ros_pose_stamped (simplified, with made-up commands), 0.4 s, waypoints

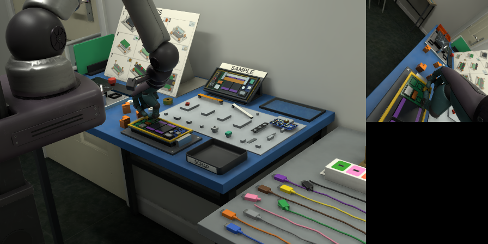R 408 165 26, 14 -1 -99, -8 100 -2, 2, tips 18 34 106, 19 57 108, 7 45 63, -10 42 56, -22 42 51. Base. Camera -308 -952 617, 54 73 -42, 78 -63 -8
pose: {position: {x: 0.4079, y: 0.1649, z: 0.0259}, orientation: {x: -0.042, y: 0.997, z: -0.005, w: 0.069}}
gripper: {position: 0.0022}
thumb: {thumb_x: 0.0180, thumb_y: 0.0341, thumb_z: 0.1063}
index: {index_x: 0.0186, index_y: 0.0575, index_z: 0.1084}
middle: {middle_x: 0.0066, middle_y: 0.0452, middle_z: 0.0626}
ring: {ring_x: -0.0099, ring_y: 0.0424, ring_z: 0.0560}
little: {little_x: -0.0218, little_y: 0.0421, little_z: 0.0509}
base: {forward: 0.0000, left: 0.0000, turn_left: 0.000}

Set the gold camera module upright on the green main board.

pose: {position: {x: 0.4082, y: 0.1627, z: 0.0228}, orientation: {x: -0.056, y: 0.997, z: -0.003, w: 0.054}}
gripper: {position: 0.0000}
thumb: {thumb_x: 0.0189, thumb_y: 0.0422, thumb_z: 0.1023}
index: {index_x: 0.0205, index_y: 0.0485, index_z: 0.1035}
middle: {middle_x: 0.0066, middle_y: 0.0452, middle_z: 0.0625}
ring: {ring_x: -0.0101, ring_y: 0.0425, ring_z: 0.0559}
little: {little_x: -0.0214, little_y: 0.0421, little_z: 0.0508}
base: {forward: 0.0000, left: -0.0001, turn_left: 0.000}
